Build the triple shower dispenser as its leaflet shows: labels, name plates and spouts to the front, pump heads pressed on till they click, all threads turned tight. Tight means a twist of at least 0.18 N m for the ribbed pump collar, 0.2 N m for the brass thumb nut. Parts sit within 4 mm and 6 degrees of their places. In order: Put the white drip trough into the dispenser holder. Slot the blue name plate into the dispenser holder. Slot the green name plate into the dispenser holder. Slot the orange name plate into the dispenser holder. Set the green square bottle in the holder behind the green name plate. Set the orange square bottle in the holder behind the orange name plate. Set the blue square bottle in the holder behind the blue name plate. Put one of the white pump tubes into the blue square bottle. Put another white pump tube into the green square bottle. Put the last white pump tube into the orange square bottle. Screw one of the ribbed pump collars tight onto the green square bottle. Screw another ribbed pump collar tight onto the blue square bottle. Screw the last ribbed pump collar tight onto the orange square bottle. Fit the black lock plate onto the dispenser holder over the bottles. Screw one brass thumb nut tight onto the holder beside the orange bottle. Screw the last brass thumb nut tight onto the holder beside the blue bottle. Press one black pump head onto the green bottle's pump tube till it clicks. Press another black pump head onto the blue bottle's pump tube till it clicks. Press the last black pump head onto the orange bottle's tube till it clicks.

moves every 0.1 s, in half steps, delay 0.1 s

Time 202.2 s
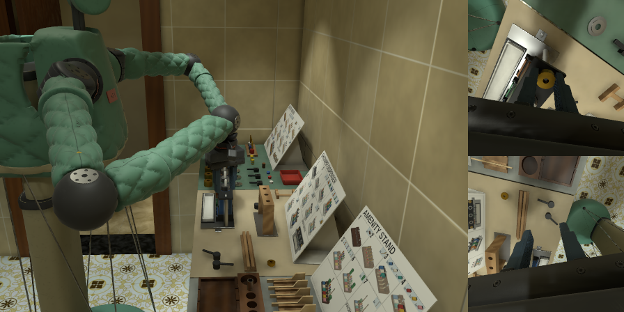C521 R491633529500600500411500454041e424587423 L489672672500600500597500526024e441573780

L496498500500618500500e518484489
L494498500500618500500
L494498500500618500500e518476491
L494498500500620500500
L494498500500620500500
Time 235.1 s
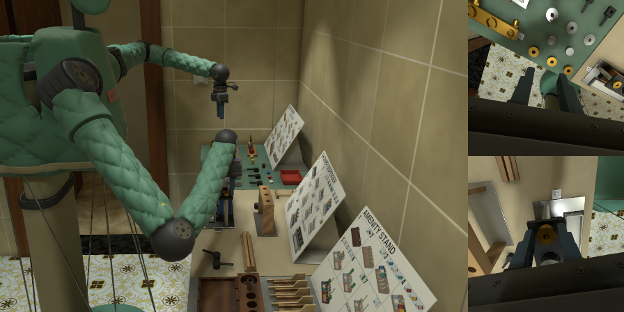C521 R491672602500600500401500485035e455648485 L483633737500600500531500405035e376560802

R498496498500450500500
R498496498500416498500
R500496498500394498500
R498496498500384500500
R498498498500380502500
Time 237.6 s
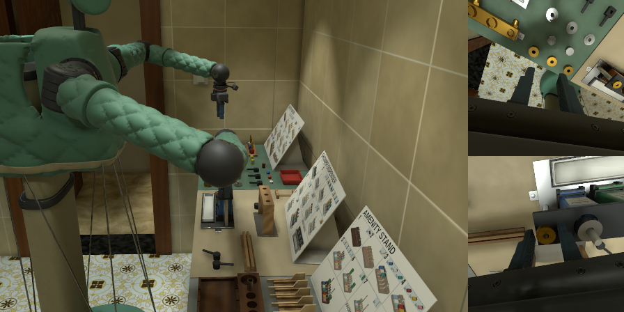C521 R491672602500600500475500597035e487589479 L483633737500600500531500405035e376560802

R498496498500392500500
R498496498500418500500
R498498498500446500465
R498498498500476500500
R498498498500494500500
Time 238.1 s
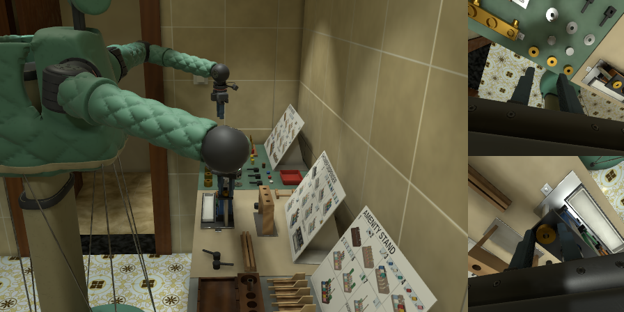C521 R491672602500600500412500547027e490582481 L483633737500600500531500405035e376560802

hold
R498498498500516500500
R498498498500550500500
R498498498500584500500e494528500
R498498498500606500500
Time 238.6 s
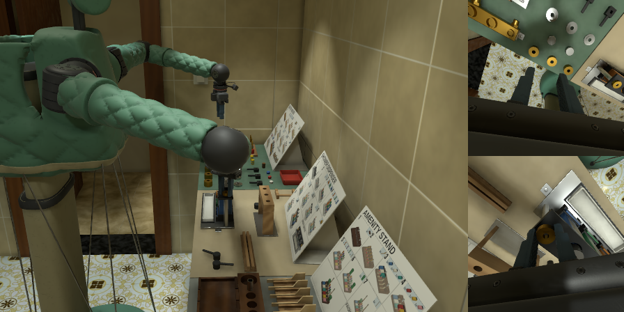C521 R491672602500600500418500557026e489583480 L483633737500600500531500405035e376560802

R498498498500616500500
R498498498500618500500
R498498498500618500500e488540499
R498498498500618500500
R498498498500616500500
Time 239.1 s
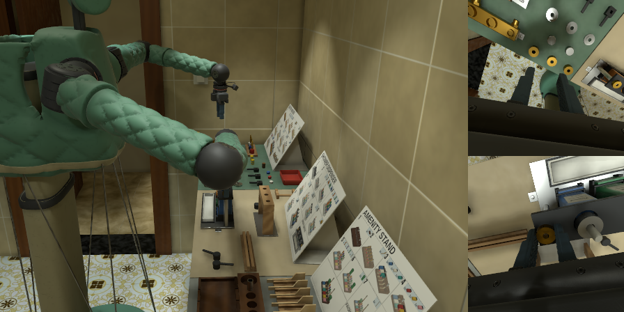C521 R491672602500600500505500600026e486593478 L483633737500600500531500405035e375560802

R498498498500618500500
R498498498500618500500
R498498498500616500500
R498498498500618500500e484544503
R498498498500618498500
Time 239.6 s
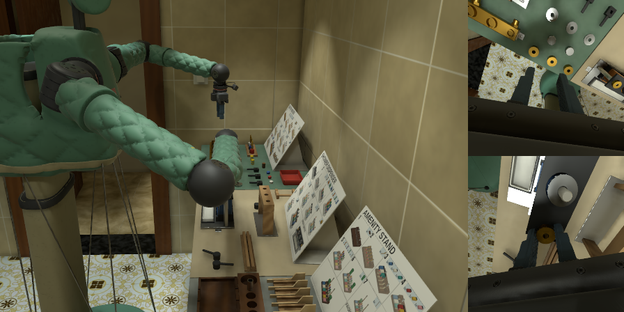C521 R491672602500600500589500546026e481604477 L483633737500600500531500405035e375560802

R498498498500620498500
R498498498500618498500
R498498498502616500500
R498498498502618500500e480546509
R498498498500616500500
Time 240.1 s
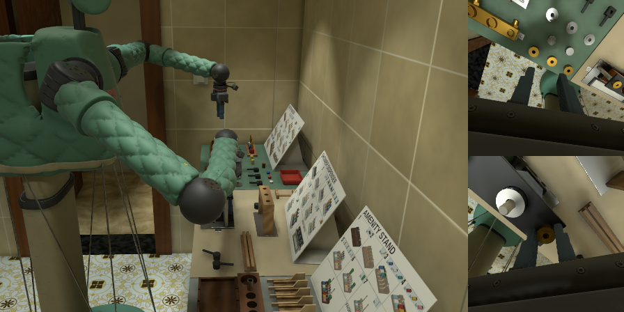C521 R491672602500600500583500444026e475616476 L483633737500600500531500405035e376560802

R500498498500616500500
R500498498500618500500
R500498498500616500500
R500498498500618500500
R500498498500616500500
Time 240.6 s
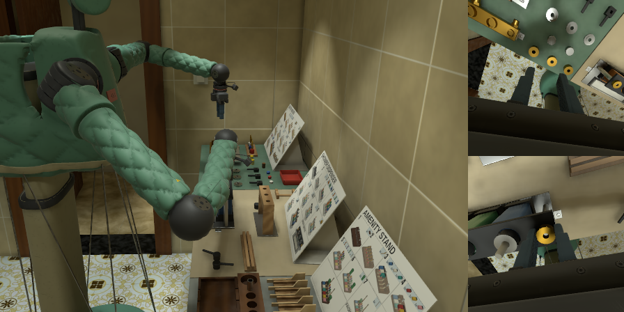C521 R491673602500600500493500400026e468629478 L483633737500600500531500405035e376560802

R500498498500616500500
R500498498500618498500
R498498498500610498500e471550525
R498498498500596500500
R498498498500572500500
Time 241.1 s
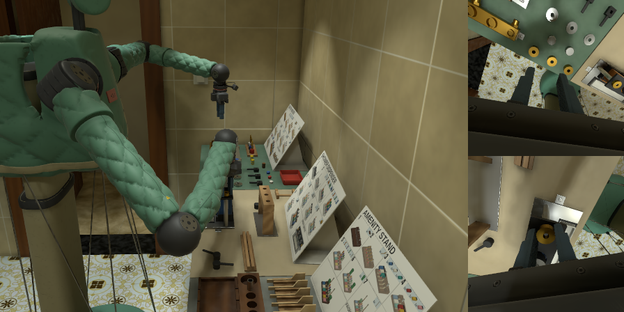C521 R491673602500600500411500455026e459643483 L483633737500600500531500405035e376560802

R498498498500538500500
hold
hold
R498498498500500500510
hold
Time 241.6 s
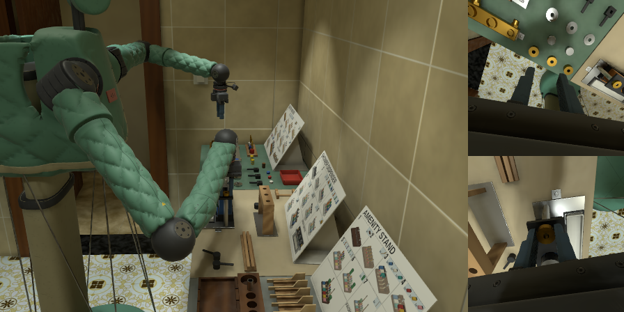C521 R491673602500600500401500487026e456648485 L483633737500600500531500405035e376560802

hold
R498498498
R498498498500494500500
R498498498500466500500
R498498498500432500500
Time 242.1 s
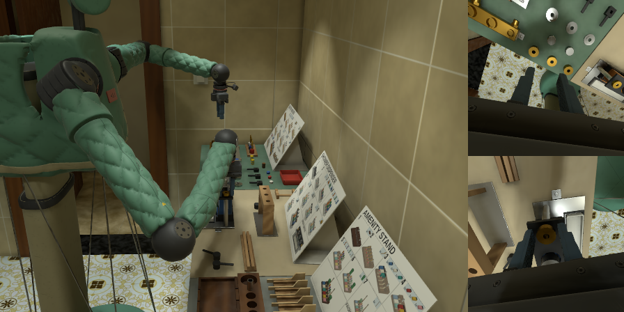C521 R491673602500600499401500486036e456648485 L483633737500600500531500405035e376560802

R500496498502404500500
R498496498502388500500
R498496498500384500500
R498498498500384500500
R498498498500384500500
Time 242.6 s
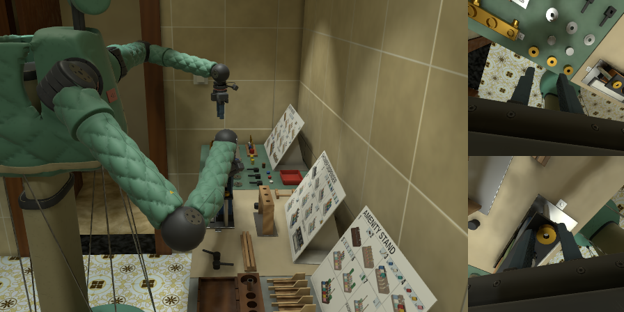C521 R491673602500600499445500417036e464636480 L483633737500600500531500405035e376560802

R498496498502382500500e536442492
R498496498502382500500
R498496496500382500500
R496498498500380500500
R498496498500382500500
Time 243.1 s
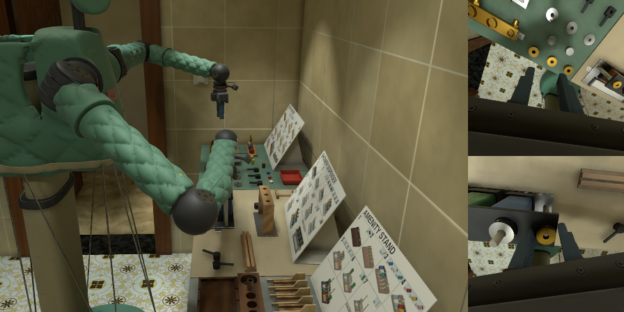C521 R491673602500600500545500411036e472622477 L483633737500600500531500405035e376560802

R498496498500384500500
R498496498500380500500
R498498498500380500500
R498498498500382502500e528450507
R498496498500382502500
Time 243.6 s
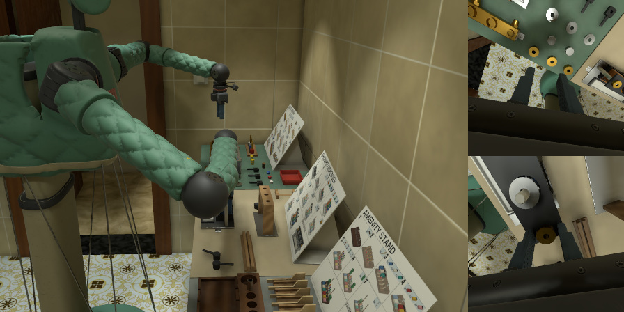C521 R491673602501600500600499497036e478610476 L483633737500600500531500405035e376560802

R498496498500384500500
R498496498500382500500
R498496498500382500500
R498496498500382500500
R498498498500382502500
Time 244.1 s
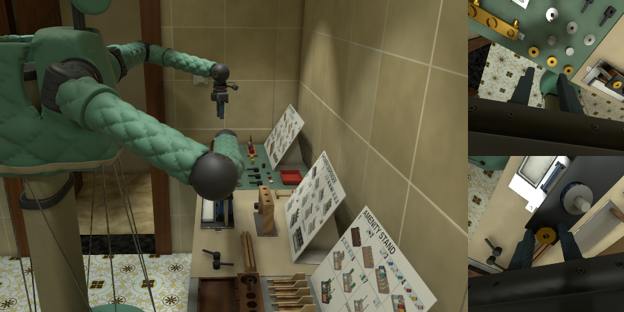C521 R491673602500600500552500586036e484598477 L483633737500600500531500405035e376560802

R498498498500380502500e523452515
R500498498500382500500
R498496498500382500500
R498498498500386500500
R498496498500406500500
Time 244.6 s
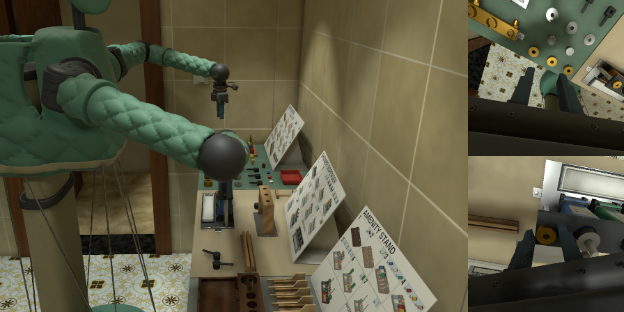C521 R491673602500600500449500586036e488586480 L483633737500600500531500405035e376560802

R498496498500432500464
R498498498500464500500
R498498498500486500500
hold
hold
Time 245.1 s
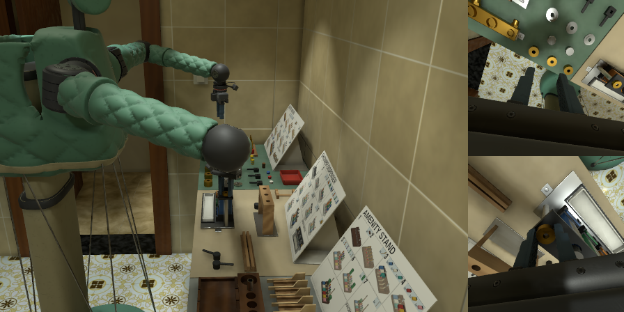C521 R491673602500600500413500550026e490581481 L483633737500600500531500405035e376560802

hold
R498498498500504500500
R498498498500534500500
R498498498500568500500
R498498498500598500500
R498498498502610500500e490534496
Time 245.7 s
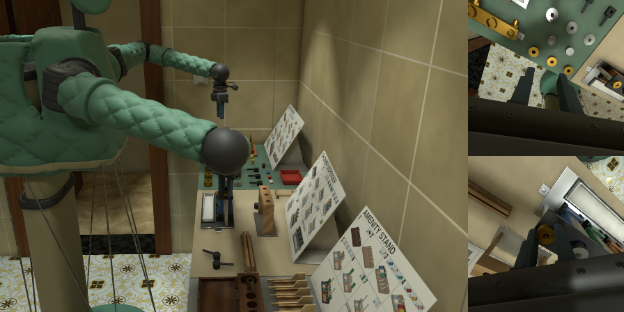C521 R491673602500600499427500569025e489584480 L483633737500600500531500405035e376560802

R498498498502620500500
R498498498500622500500
R498498498500620500500
R498498498500618500500
R498498498500620498500
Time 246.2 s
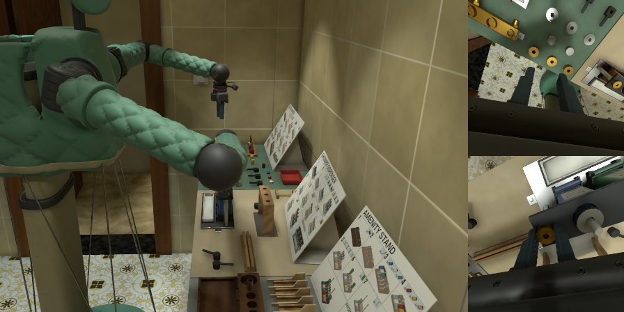C521 R491673602499600500522500598024e485594478 L483633737500600500531500405035e375560802

R498498498500620498500
R498498498500620500500
R498498498502618500500
R498498498502618500500e484540505
R498498498500620500500
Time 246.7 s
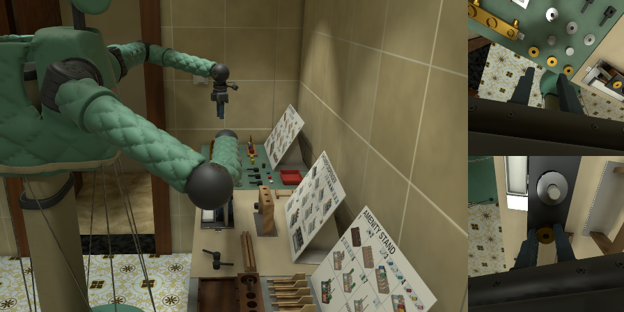C521 R491673602500600500596500527024e480606476 L483633737500600500531500405035e375560802

R498498498500618500500
R498498498500618500500
R498498498500620500500
R498498498500620500500
R498498498500620500500
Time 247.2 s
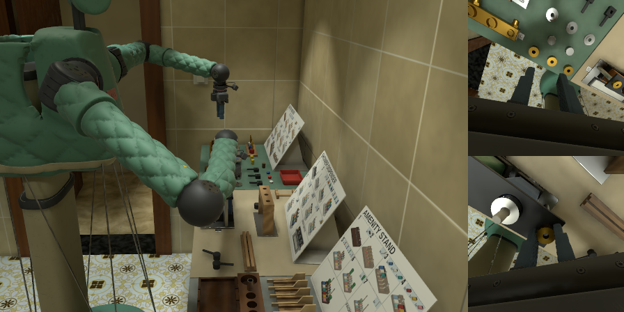C521 R491673602500600500570500429024e474618477 L483633737500600500531500405035e376560802

R498498498500618500500
R498498498500622500500
R498498498500620500500
R498498498500620500500e475552521
R498498498500618500500
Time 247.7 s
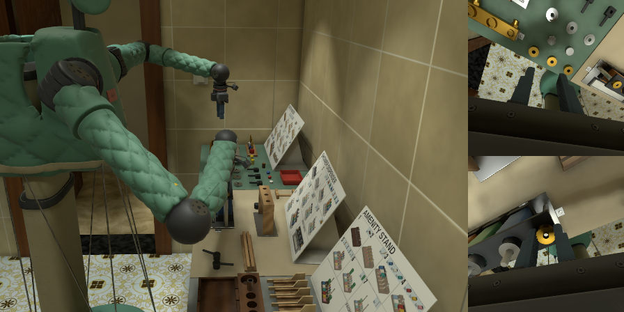C521 R491673602500600500471500404024e466632479 L483633737500600500531500405035e376560802

R498498498500610500500
R498498498500592500500
R498498498500558500500
hold
hold
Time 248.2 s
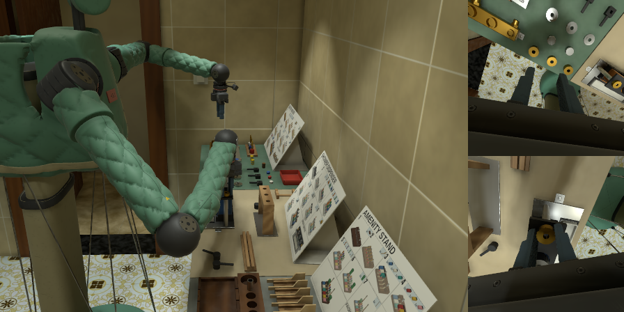C521 R491673602500600500410500457026e459643482 L483633737500600500531500405035e376560802

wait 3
R498500500
hold
hold
R498502500500518500500
R498502500500534500500
R498500500500528500500
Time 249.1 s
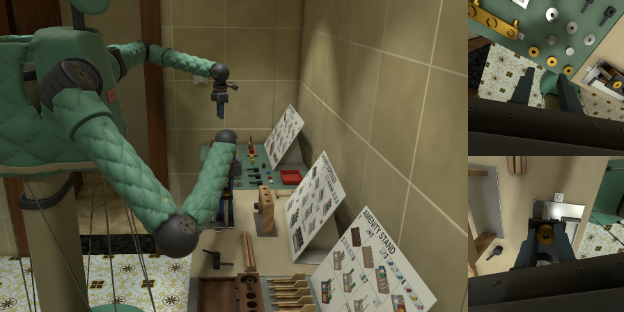C521 R491673602500600500406500467025e459644483 L483633737500600500531500405035e376560802

R498500498500514500500
hold
hold
R498500498500504500511
hold
hold
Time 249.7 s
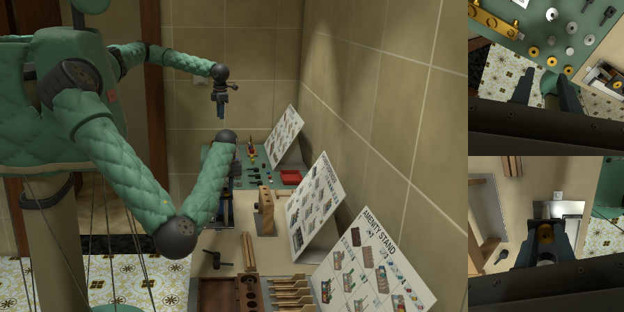C521 R491673602500600500403500474025e457646484 L483633737500600500531500405035e376560802

hold
R498482498
R498452498
R497436486500496500500e532458490
R494440466500486500500e534432460
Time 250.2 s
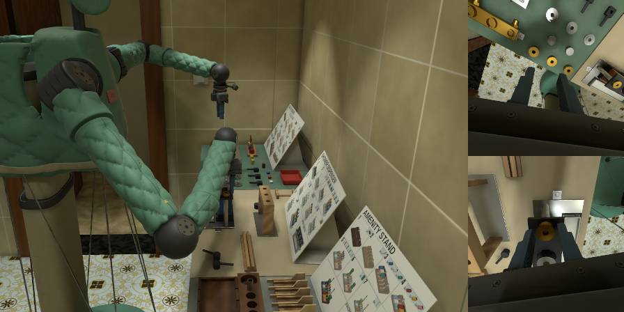C521 R491669602500600500403500475036e458646485 L483633737500600500531500405035e376560802

R491468434500474500503e509430428
R485510405500464500500e467450403
R483540385500458500500e439458391
R480554381500454500500
R481558385500452500500
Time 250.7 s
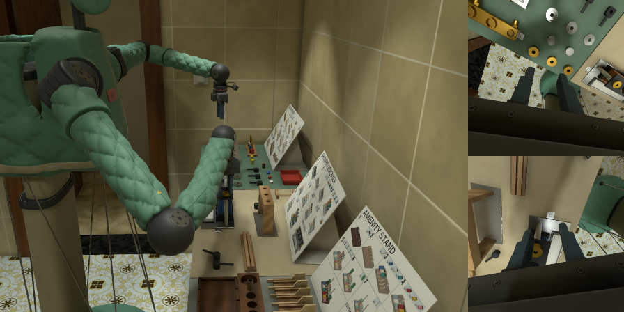C521 R489666584500600499412500452039e455631464 L483633736500600500531500405035e376560802

R485560389500454500500
R485566393500454502504
R485570395500454500500
R486568417500462500500
R491566446500474500500e471486475
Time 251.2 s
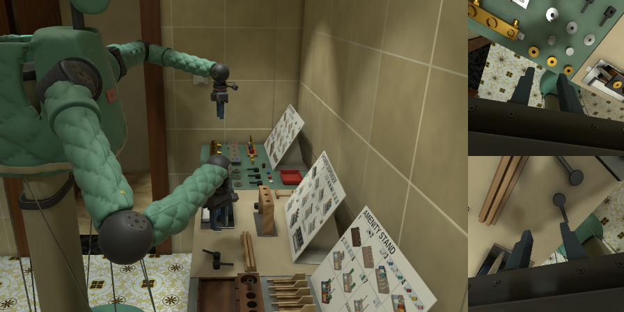C521 R485683555500600500440500420043e435619440 L483633737500600500531500405035e376560802

R495550474500486500500
hold
R498502498
hold
R498498498
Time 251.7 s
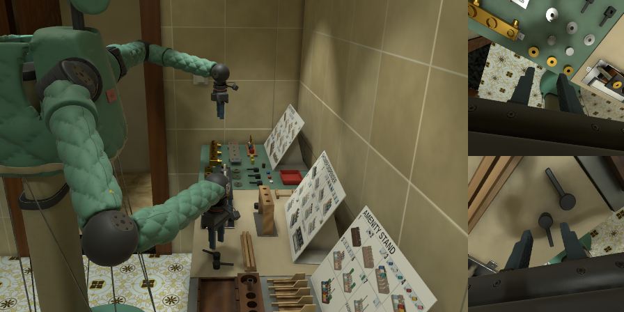C521 R484693548500600499450499413043e430617436 L483633737500600500531500405035e376560802

hold
hold
R500498496
hold
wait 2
R498518500
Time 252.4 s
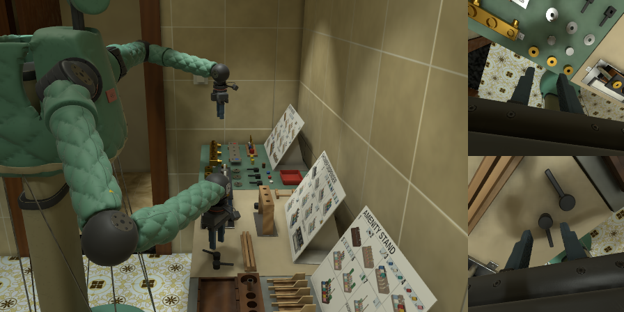C521 R484693548500600499450499413043e430617436 L483633737500600500531500405035e376560802

R496538500502498500500
R496546500
R498542498
R498538498
R498534498500500498460
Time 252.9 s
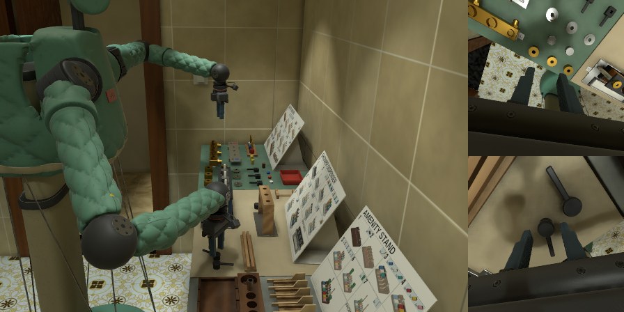C521 R484702548500600500451500413043e429620438 L483633737500600500531500405035e376560802

R498520500500500498460
R498506498500500500460
R500498498500500500461
hold
R498498498
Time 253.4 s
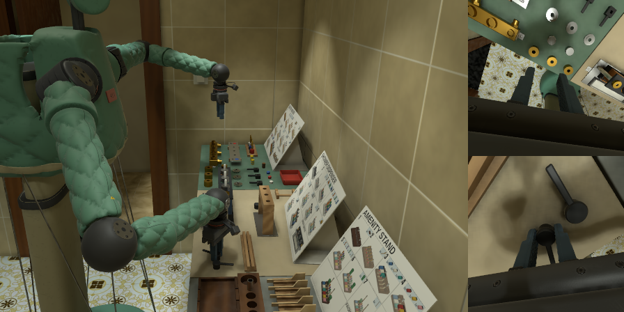C521 R484707548500600500451500413026e428622439 L483633737500600500531500405035e376560802

R498494498
R498474500
R498448508500498500500
R501424528500492500500e532486508
R502414550500486500500e551492524
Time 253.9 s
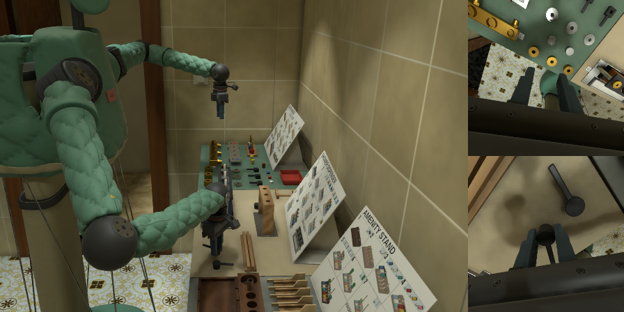C521 R484700550500600500452500412026e429621438 L483633737500600500531500405035e376560802

R503408570500484500500
R506404584500482500500
R504408590500482502500
R504410594500480502500
R505416598500480500500e592508582
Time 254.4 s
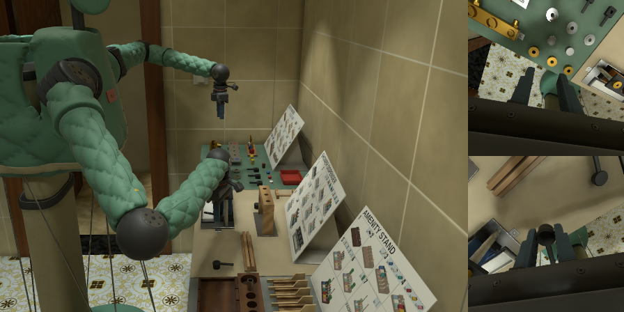C521 R486677570500600500466500406026e444622448 L483633737500600500531500405035e376560802

R505422600500482500500
R505428606500482500500
R505434610500482500500
R507440614502480500500
R505446614502480500500
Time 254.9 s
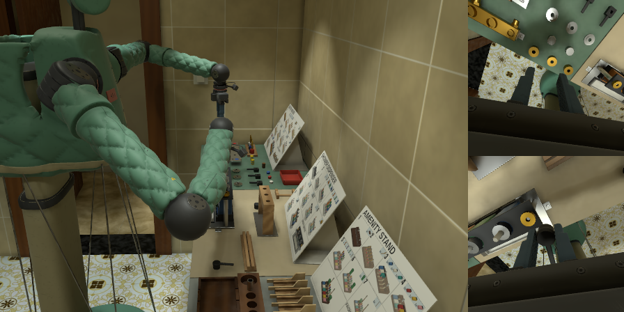C521 R487660595500600499481499402026e467624472 L483633737500600500531500405035e376560802

R506458618502482500500
R506468622500482500500e572488629
R506486620500482500500e578452616
R505502608502484498500e575422597
R503524574502488498500e547448566
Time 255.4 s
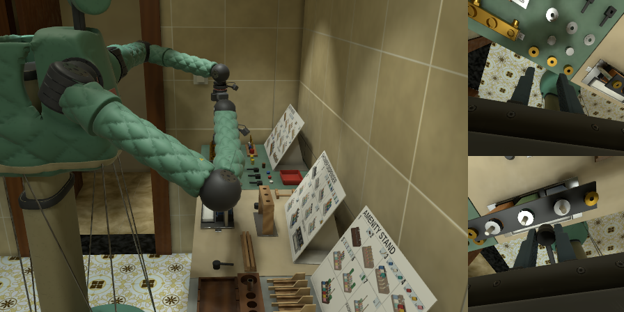C521 R490651629500600499499499400026e486620502 L483633737500600500531500405035e376560802

R502540536502494500500e514492535
R498538508
R498524498502498500500
R498510496
hold
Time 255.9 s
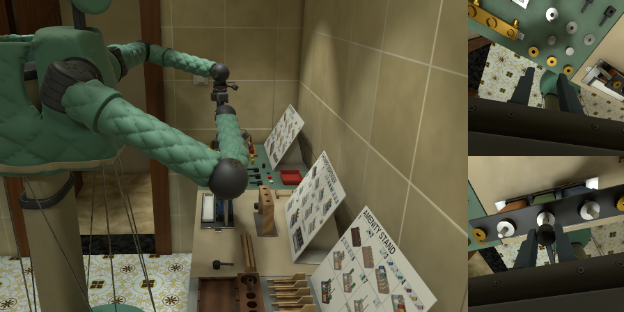C521 R490659637500600500504500400026e491615511 L483633736500600500531500405035e376560802

hold
hold
R498504498
R498512498
R498514498
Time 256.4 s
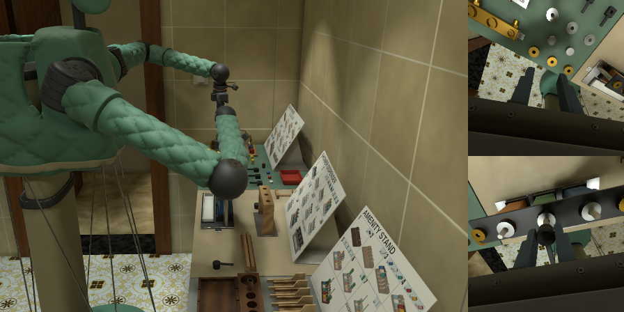C521 R490660637500600500504500400026e491615511 L483633737500600500531500405035e376560802

R498510498
R498510498
R498510498
hold
hold
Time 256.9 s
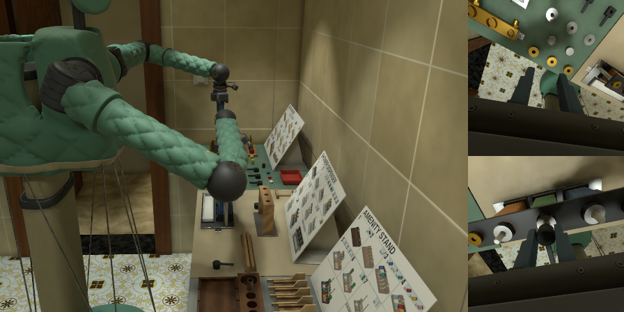C521 R490663637500600500504500400026e490617511 L483633737500600500531500405035e376560802

hold
R498508498
R498516498
R498520496
R498522496
hold
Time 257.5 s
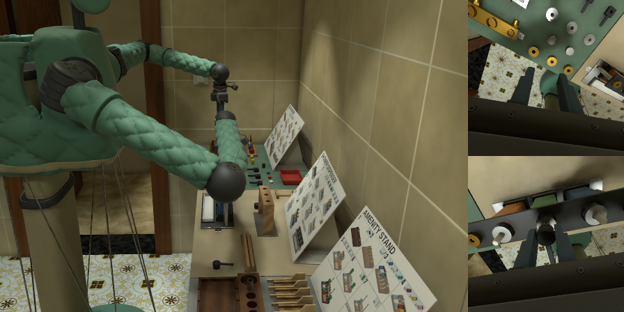C521 R490664637500600500504500400026e490618511 L483633737500600500531500405035e376560802

hold
R500506498
R500500498
R498498498
R498494496
hold
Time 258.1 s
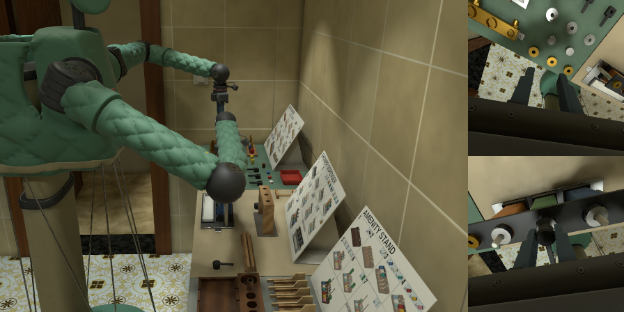C521 R490665637500600500504500400026e490618511 L483633737500600500531500405035e376560802

hold
R496498498
R496500498500500500511
R498500498
hold
